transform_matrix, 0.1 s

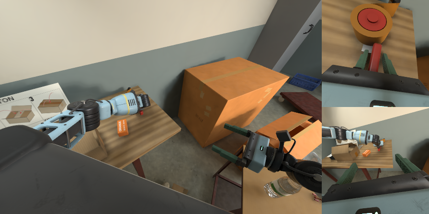R 400 -113 240, 37 91 -18, 93 -37 0, 110. L 650 399 23, 43 57 -70, 80 -60 0, 40. Base. Camera 114 26 610, 68 23 -69, 32 -95 0
right matrix: 0.069 0.928 0.366 0.400 0.166 -0.372 0.913 -0.113 0.984 -0.002 -0.180 0.240; gripper: 0.110
left matrix: 0.424 0.799 0.427 0.650 0.561 -0.602 0.568 0.399 0.711 -0.002 -0.704 0.023; gripper: 0.040
base: 0.000 0.000 0.000

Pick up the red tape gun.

right matrix: 0.069 0.928 0.366 0.401 0.166 -0.372 0.913 -0.113 0.984 -0.002 -0.180 0.240
left matrix: 0.425 0.798 0.428 0.651 0.561 -0.603 0.568 0.400 0.711 -0.002 -0.703 0.020
